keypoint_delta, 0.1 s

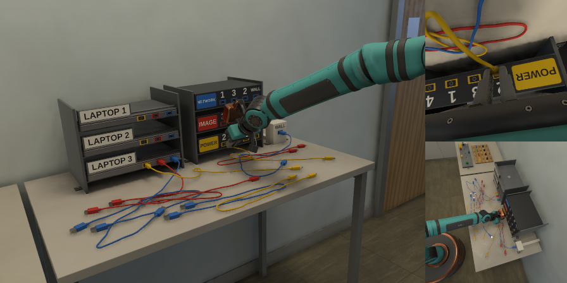R 49 403 1262, -41 65 64, -84 0 -54, 12. Camera 471, -1 30 96, 100 5 0

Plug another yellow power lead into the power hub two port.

R494503508490500494510500507
